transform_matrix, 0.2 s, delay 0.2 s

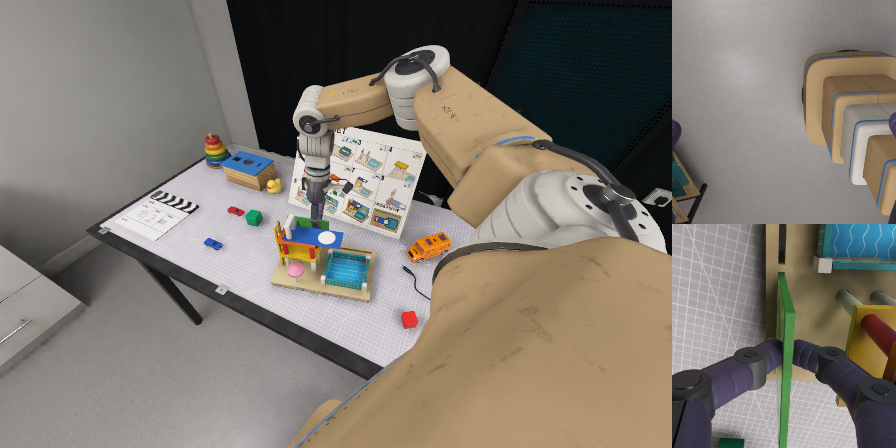R 442 -425 872, 0 5 -100, -48 88 5, 0, tips 0 -6 144, 0 9 145. L 404 356 1135, 0 0 -100, 0 -100 0, 126, tips 0 75 146, 0 -74 147. Base. Head -50 45. Camera 74 -63 1375, 45 -54 -71, -77 -64 0
right matrix: -0.878 -0.479 0.001 0.442 -0.478 0.877 0.055 -0.425 -0.027 0.047 -0.999 0.872; gripper: 0.000; thumb: 0.000 -0.006 0.144; index: 0.000 0.009 0.145
left matrix: 1.000 0.000 -0.002 0.404 0.000 -1.000 0.000 0.356 -0.002 0.000 -1.000 1.135; gripper: 0.126; thumb: 0.000 0.075 0.146; index: 0.000 -0.074 0.147
base: 0.000 0.000 0.000
head: -0.871 0.784

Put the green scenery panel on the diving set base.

right matrix: -0.878 -0.479 0.001 0.442 -0.478 0.877 0.055 -0.426 -0.027 0.048 -0.998 0.871; gripper: 0.006; thumb: 0.000 -0.010 0.145; index: 0.000 0.012 0.145
left matrix: 1.000 0.000 -0.001 0.405 0.000 -1.000 0.000 0.356 -0.001 0.000 -1.000 1.135
head: -0.868 0.783
